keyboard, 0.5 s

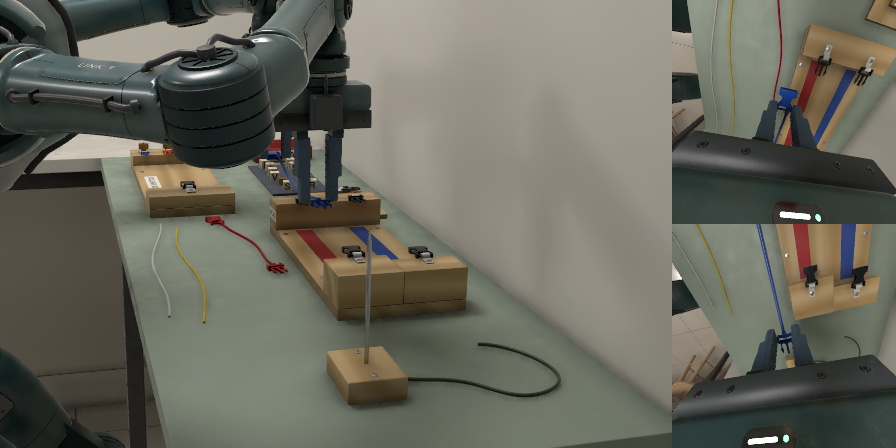R -16 270 1104, 1 100 0, 96 -1 27, 21. L -79 271 1341, -1 100 0, 96 0 27, 20. Base. Camera 1222, 0 27 96, 100 -2 0

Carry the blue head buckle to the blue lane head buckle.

R> d1 r31 w4 x20 L> d2 f1 s3 x20
